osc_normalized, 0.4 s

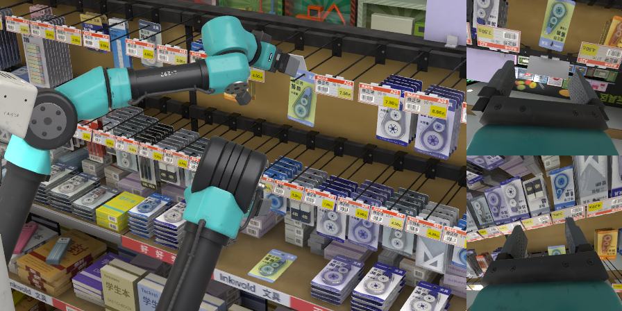R 698 6 271, 90 -2 -44, 6 100 8, 68. L 753 -22 604, 86 -7 -50, 9 100 0, 94. Camera -614 -926 1187, 72 54 -44, 59 -81 -3

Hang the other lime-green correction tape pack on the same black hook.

[0.035, 0.056, -0.470, -0.030, 0.436, 0.038, -0.45, 0.000, 0.000, 0.000, 0.000, 0.000, 0.000, -1.00]
